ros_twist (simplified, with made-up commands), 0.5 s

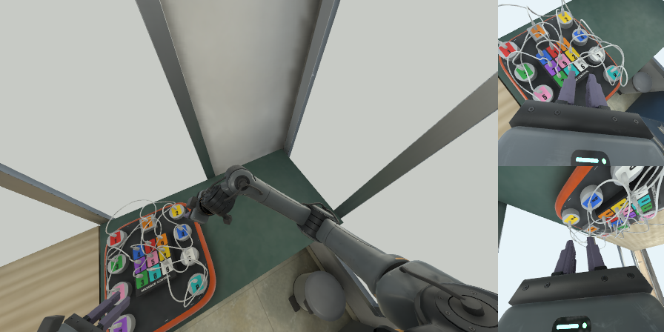R 511 57 1079, 40 51 -76, -79 62 0, 24. L 352 304 1079, 47 -51 -72, -74 -67 -1, 23. Base. Camera 224 -33 1671, 51 -27 -82, -46 -89 0

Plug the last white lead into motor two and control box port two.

finished: true
